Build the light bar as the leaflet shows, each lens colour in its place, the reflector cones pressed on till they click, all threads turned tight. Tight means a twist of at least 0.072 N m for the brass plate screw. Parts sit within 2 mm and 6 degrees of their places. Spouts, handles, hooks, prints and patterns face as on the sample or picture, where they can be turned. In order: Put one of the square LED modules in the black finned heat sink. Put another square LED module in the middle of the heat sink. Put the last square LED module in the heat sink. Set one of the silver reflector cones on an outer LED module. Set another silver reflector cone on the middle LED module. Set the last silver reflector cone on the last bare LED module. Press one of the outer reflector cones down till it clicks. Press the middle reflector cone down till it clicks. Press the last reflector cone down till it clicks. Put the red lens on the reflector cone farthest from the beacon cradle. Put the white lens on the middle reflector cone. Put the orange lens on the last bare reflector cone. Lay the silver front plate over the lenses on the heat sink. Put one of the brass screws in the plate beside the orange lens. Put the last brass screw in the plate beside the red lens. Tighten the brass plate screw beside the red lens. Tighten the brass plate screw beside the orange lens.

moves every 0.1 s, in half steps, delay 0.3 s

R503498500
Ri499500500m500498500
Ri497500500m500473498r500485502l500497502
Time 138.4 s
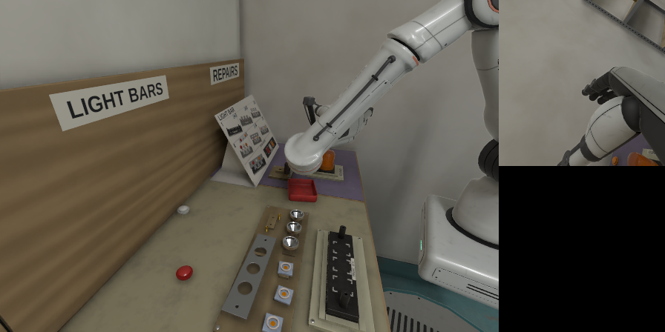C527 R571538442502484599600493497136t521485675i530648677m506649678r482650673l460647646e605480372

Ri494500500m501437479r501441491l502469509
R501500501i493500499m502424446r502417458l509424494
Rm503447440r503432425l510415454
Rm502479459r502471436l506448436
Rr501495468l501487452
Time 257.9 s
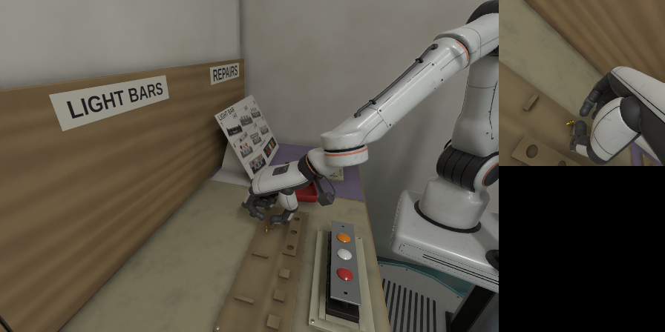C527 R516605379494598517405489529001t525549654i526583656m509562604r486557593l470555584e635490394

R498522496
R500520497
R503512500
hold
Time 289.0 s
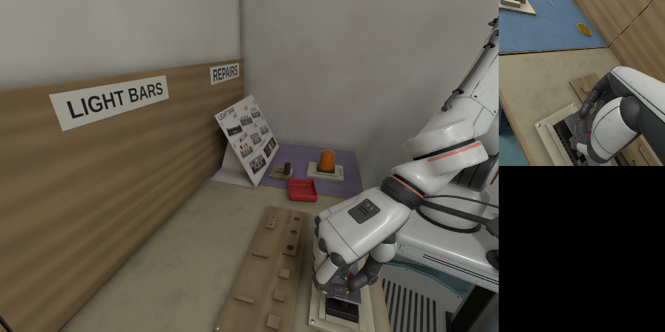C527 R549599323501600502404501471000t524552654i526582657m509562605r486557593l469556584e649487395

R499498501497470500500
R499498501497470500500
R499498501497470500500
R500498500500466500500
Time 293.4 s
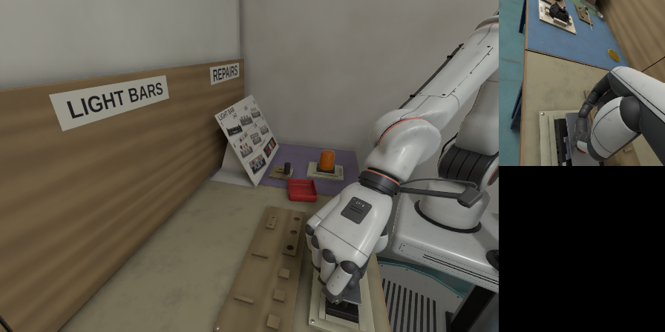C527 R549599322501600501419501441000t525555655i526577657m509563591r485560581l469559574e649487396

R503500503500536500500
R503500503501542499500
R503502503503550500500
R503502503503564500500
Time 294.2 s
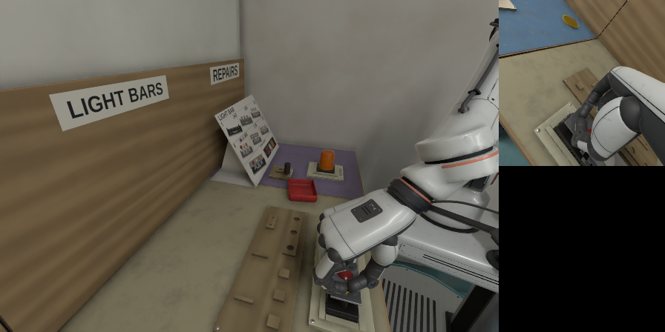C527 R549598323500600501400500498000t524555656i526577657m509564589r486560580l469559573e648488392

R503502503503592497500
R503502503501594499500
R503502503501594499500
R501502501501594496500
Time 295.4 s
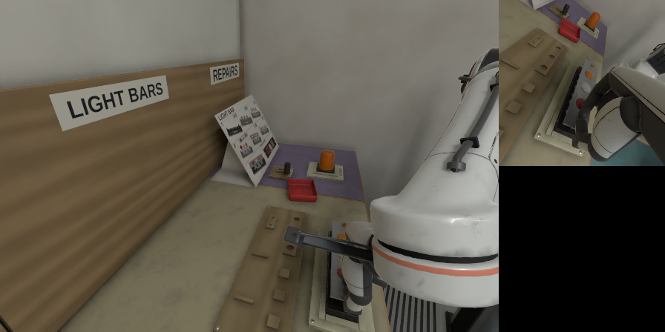C527 R551598321499600502546499589000t523554656i526576657m509564589r486560580l469559573e613514359

R499502501496566499500
R500502503496540499500
R500502503496516499500
hold
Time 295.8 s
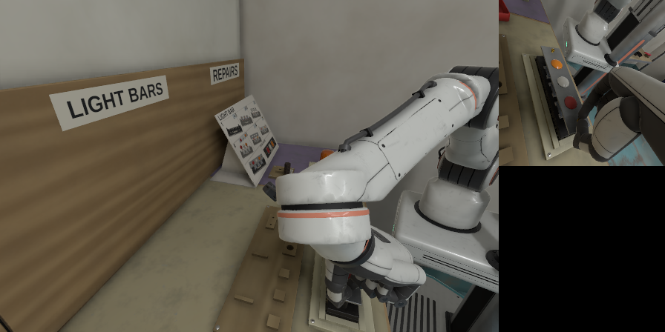C527 R550598320500600502591499540000t521554656i526576657m509564589r486561580l469559573e604520362

hold
Rt504510495i501493497
Rt501502499i500498499l500501500
Rt500499500i500501500l500500501
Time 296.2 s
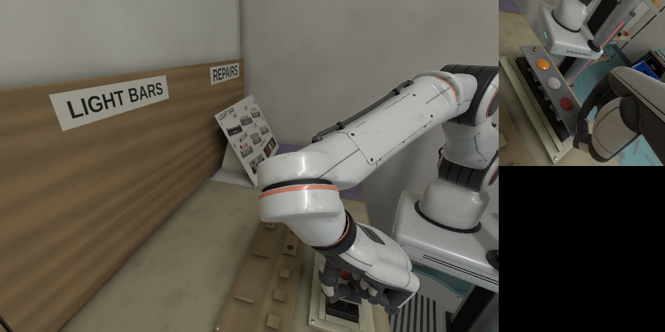C527 R550598320500600502597500523000t521554656i526576657m509564589r485561580l469559572e603519364

Rt500498500i500502500l500499500
R500500503t500497500i499503500l501499500
Rt500497500i499503500l501500500
Rt501497500i500504500m500499502r500499502l501499502
Rt502500500m500499508r500500505l501498505
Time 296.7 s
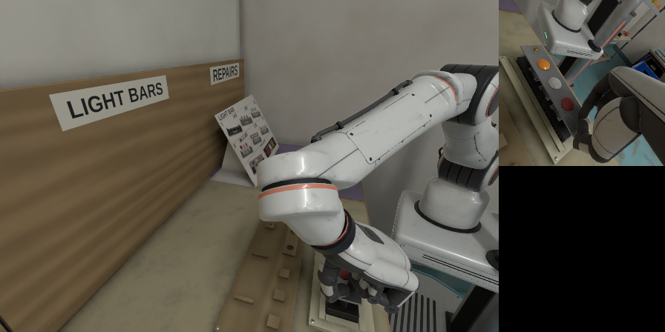C527 R550598320500600501597500524000t521553655i526577657m509564589r485561580l468559573e603519365

R501498501500492500500m500497511r500499506l501499504
R503498503500468500500t502501500m500498510r500499504l501498507
R504498501500442500500t502501499m499500507r501496506
R504498501500422500500t501501499m499500503r500498507l501499505
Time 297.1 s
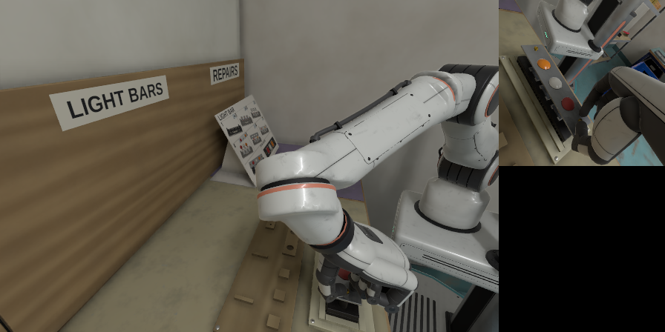C527 R550598320500600501597499524001t522550655i526582657m509563595r485560583l469557576e603519365

R504498504500412500500m500501503r500498505
R504498504501408501500r500500503l501500502
R504498504501408501500r500500502
R503498503501408501500
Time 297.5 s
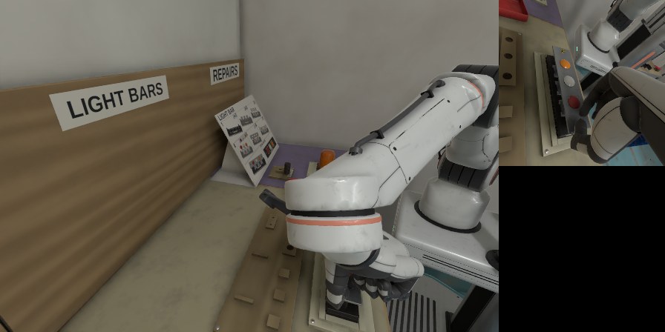C527 R550598321501600500576500565000t524552655i526582657m509561603r486557591l469556583e606519361

R502496504501406501500l500500501
R500496506501406501500
R500498506500406503500
R500498503500408503500
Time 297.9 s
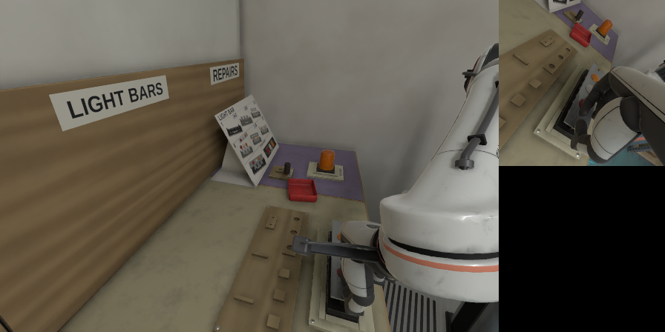C527 R551598322501600500517500598000t524552655i526582657m509562605r486557594l470556584e617510360

R500496503500408503500
R500498503499408501500
R500498503499408501500
R499496501499408501500
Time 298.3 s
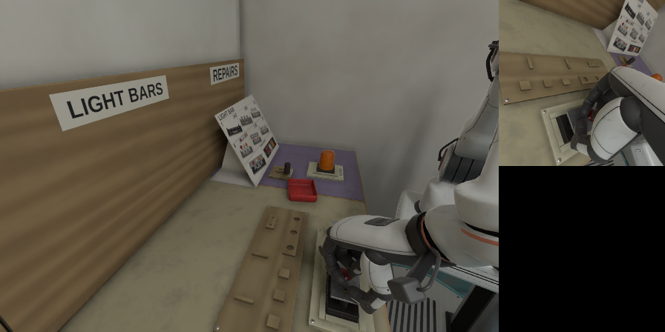C527 R550598323501600501442499582000t524552655i526582657m509562605r486557594l469556585e634496372

R499496501497408503500
R499496501496414502500
R499496501496420502500
R497496500496432502500
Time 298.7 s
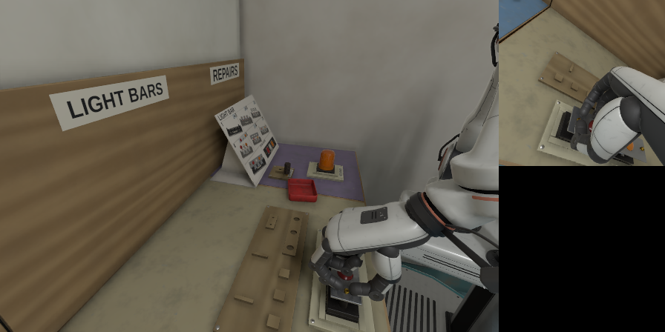C527 R549598323501600502406500534000t524552654i526582657m509562605r486557594l469556585e642490383

R500496500496446502500
R500496500497454500500
R499496501499460501500
R499496501497466500500
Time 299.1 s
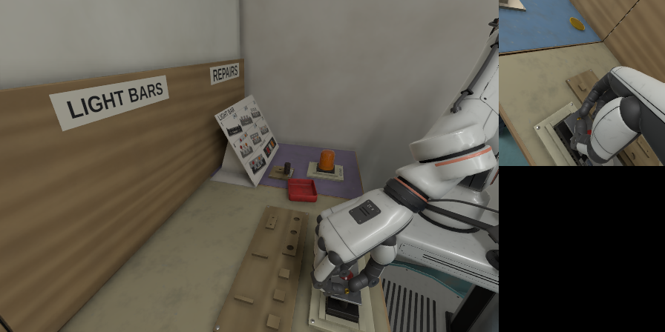C527 R549599323501600502402501478000t524552654i526582657m509562605r486557594l469556585e648487393

R499498501497468500500
R497498500497468500500
R499498501497470500500
R499496501497470500500
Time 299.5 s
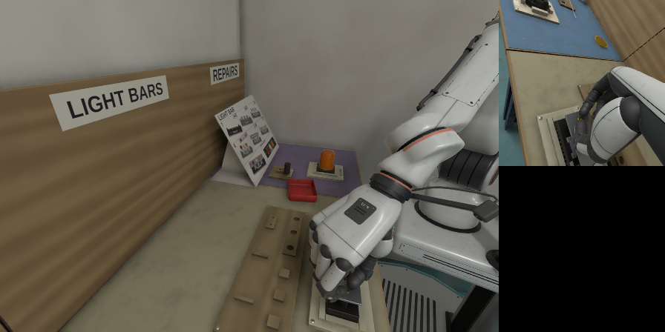C527 R549599323501600502413502451000t524552654i526582657m509562605r486557594l469556585e649487395

R500498500497468500500
R499498499497466500500
R499498499499460499500
R500498500499454499500
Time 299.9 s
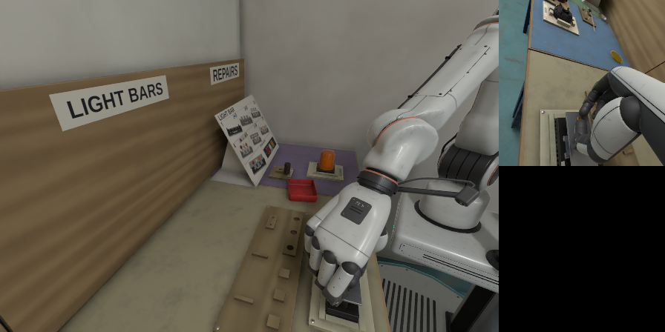C527 R549599322500600501430501429000t524552654i526582657m509562605r486557594l469556585e647487396

R500498500497450500500
R500498500497442500500
R500498497499434499500
R500500497500424497500
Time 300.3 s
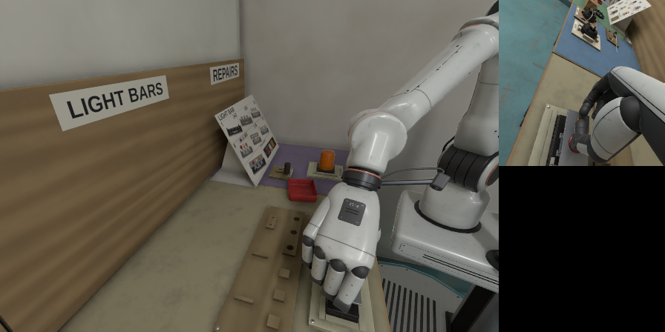C527 R549599321500600501453501412000t524552654i526582657m509562605r486557594l469556585e643488395

R501500499500414497500
R503500500500408497500
R503500500500408497500
R504500498501420496500
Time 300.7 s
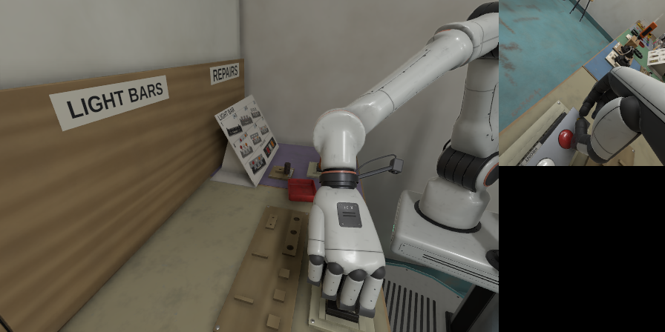C527 R549598321499600501504501400000t524552654i526582657m509562605r486557594l469556585e631492391

R503502500503436497500
R503502500503460497500
R503500503503484497500
R503498503
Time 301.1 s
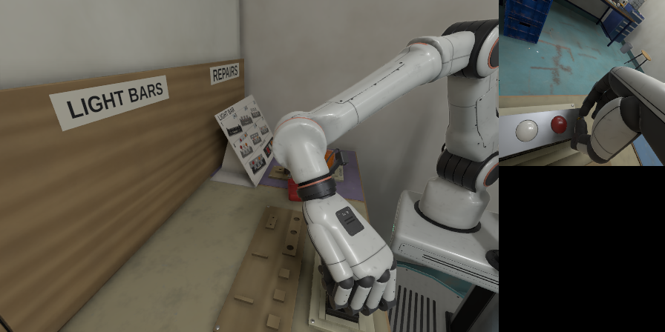C527 R549598320499600499563500422000t524552654i526582657m509562605r486557594l469556585e615501384

hold
Ri500498500
Rt500505500i500495500
Ri500495500
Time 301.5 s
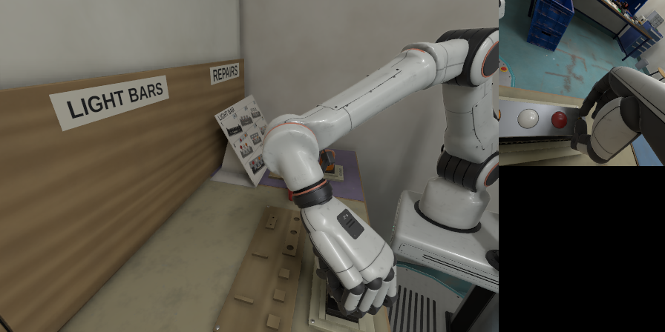C527 R549598320500600500572500430000t524552654i526582657m509562605r486557594l469556585e611504381

Ri500494500
Rt500499500i500498499
R501500501500516500500t501504497i501495496m500500498r500500498l501500498
R499500501500540500500t501507496i501493495m500499495r500500496l501501496
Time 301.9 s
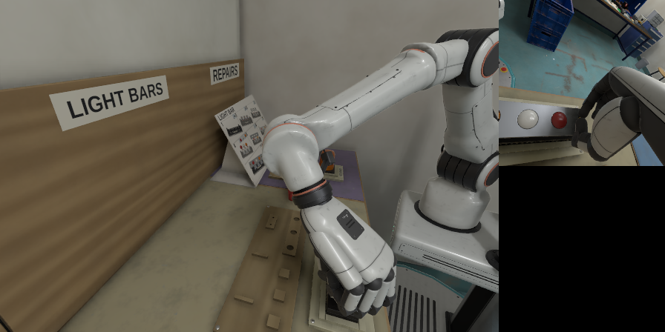C527 R549598320500600501572500430000t524555655i526579658m509562605r486557594l469556585e611504381

R499498504500564500500t501506497i501495497r500500496
R499498504499582501500m500500495r500500496l501501496
R499498504499592501500t501507497m500500496r500500496l500501497
R500498506499594501500i501494497m500500496r500501496l500501497
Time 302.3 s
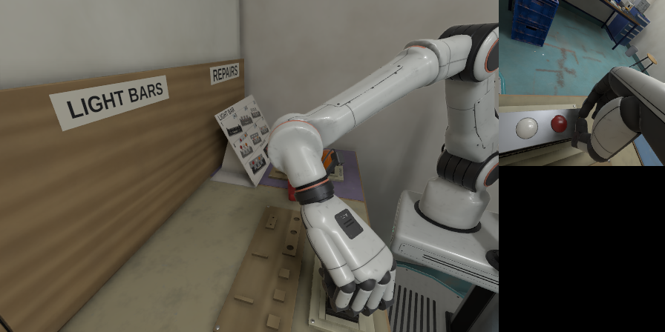C527 R549599320501600501557500418000t524554654i526577656m509562602r486557591l470556582e613502383

R500498506499586504500t501508496i501493497m500501496r500501497l500501497
R500498506499578504500t501509496r500501497
R500498506500570503500t501509495i501492496m500501497r500501497l500500498
R502498504500558503500
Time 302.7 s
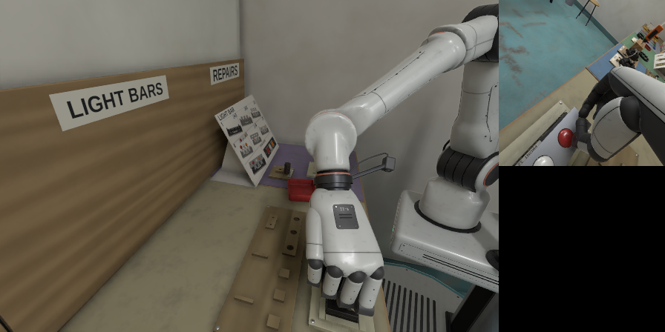C527 R549599321502600501493501400000t524554655i526577656m510562596r486558586l469558578e628493390

R502498504500550503500t502510494i502491495m500501498r499502498l500501498
R502498504500544503500
R502498504501538501500t501512494i502490495m500501498r500502498l501501498
R503498503501534501500
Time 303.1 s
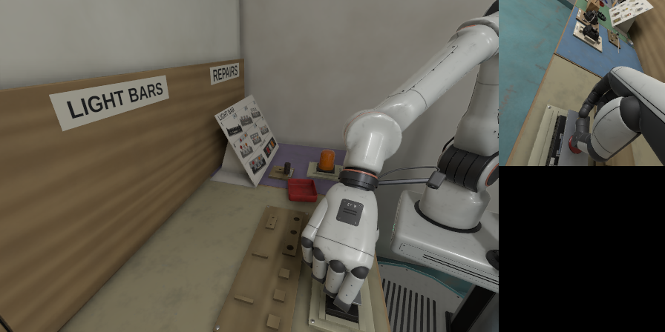C527 R549599321502600500447501415000t524555655i526577656m510563593r486559583l469558575e641488394

R503498503501532501500m500500498r500501498
R501498501500532500500
R501498501500530500500
R501498501500530500500
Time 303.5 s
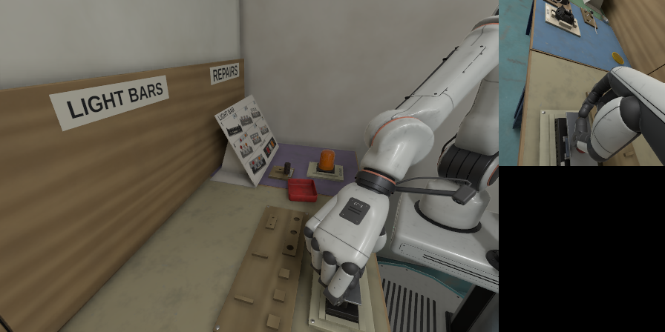C527 R549599322501600501425501434000t525555655i526578657m510564591r486561581l469559573e647487396

R503498503500534500500
R503500503500536500500
R503500503501540501500
R503500503503546500500
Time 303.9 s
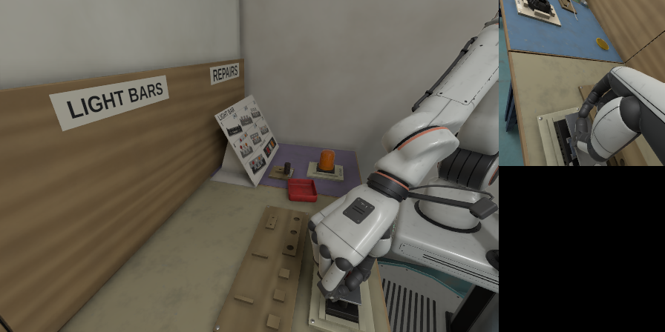C527 R549599322501600501411501454000t524555655i526578657m510564590r486561580l469559573e649487396

R503500503501556499500
R503500503501572499500
R503500503503584500500
R503500503503590500500
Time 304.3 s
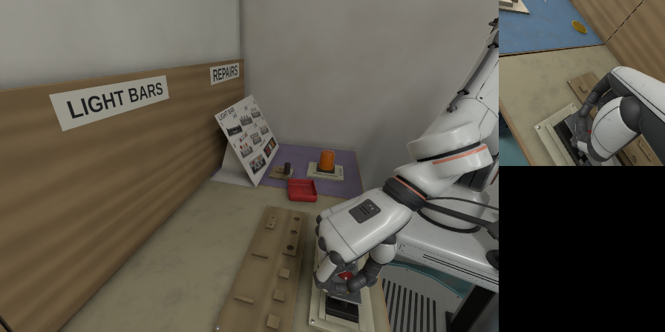C527 R549599323500600501401500486000t524555655i526578657m510564590r486561580l469559573e649487394

R503500503501594499500
R504500501501594499500
R504500501501592499500
R504500501501592499500
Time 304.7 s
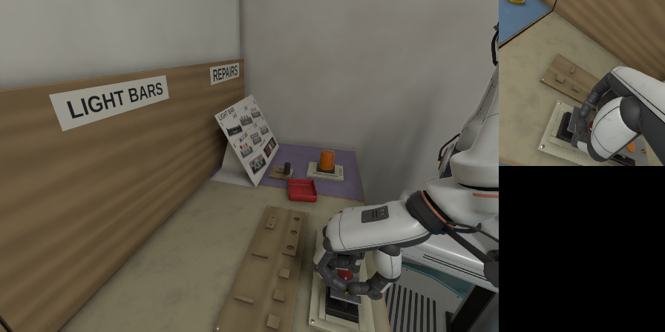C527 R549598323499600500412499547000t524555655i526577657m510564590r486561580l469559573e643490384

R501500501501592496500
R501500501501594496500t502513492m500500499r500501499l500500499
R501502501500592497500
R501502501498592496500
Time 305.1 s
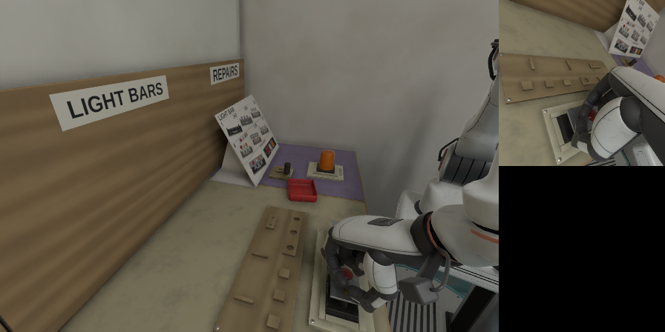C527 R550598322499600501472499596000t524554655i526577657m510564590r486561580l469559573e628501366

R501500501497594497500
R500500500497594497500
R500500500497592497500
R499500501497592497500
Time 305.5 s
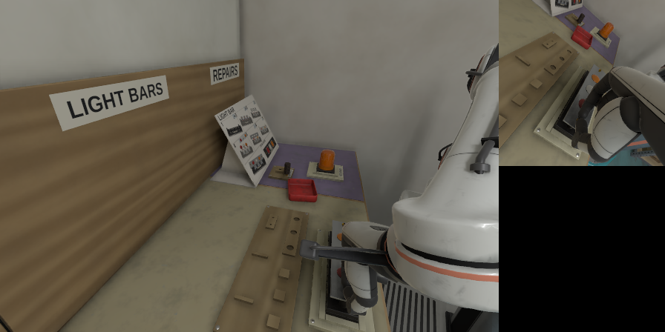C527 R551598321499600501532499595000t523554655i526576657m510564589r486561580l469559572e618510360

R499500501497588497500
R499500501497574497500
R499500501496554499500
R500500503496526499500
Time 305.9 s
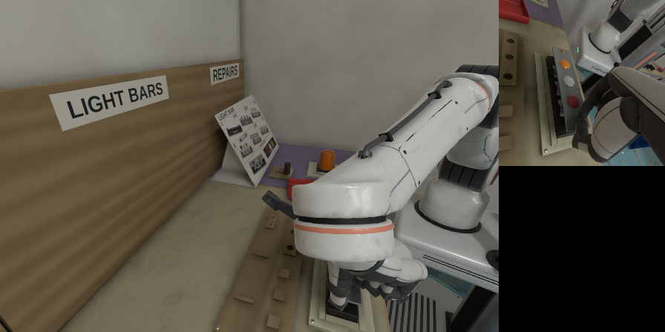C527 R550598320499600502585500553000t523554655i526576656m510564589r486562580l469559572e606519360

hold
Rt504514492i501492496
hold
Rt503509496i501495498
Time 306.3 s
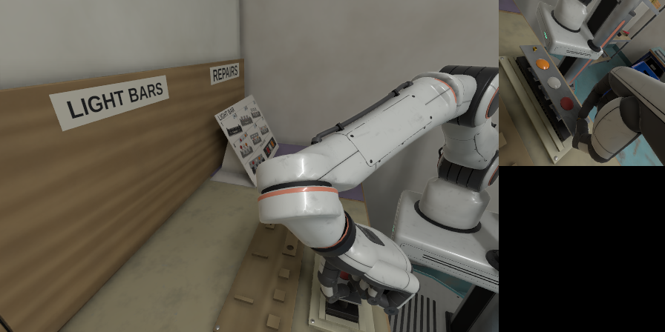C527 R550598320500600502597499523000t523554655i526576656m510564589r486562580l469559572e602519364

Rt500501499i500499499
Rt500499500i500501500
Rt500498500i500502500
Rt500497500i500503500
Rt500497500i500503500
